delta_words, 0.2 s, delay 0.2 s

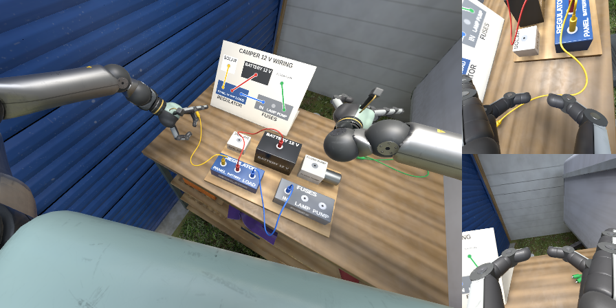R 380 380 442, 55 17 82, 82 4 -56, 24, tips 0 -21 129, 23 101 131, 0 20 130, -23 102 129. L -149 568 493, 64 77 0, -41 34 -84, 24, tips 0 21 129, 23 -103 129, 0 -20 130, -23 -103 129. Base. Head 13 56. Camera 677, 0 83 56, 100 0 0

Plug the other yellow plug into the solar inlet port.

R right 0 open 1t500500500i500503497m500501500r500500500 L left 20 down 2 away 59 tipaway 18 cw 5 tipleft 14 close 1t500500501i500500500m500500500r500500500 B500500500
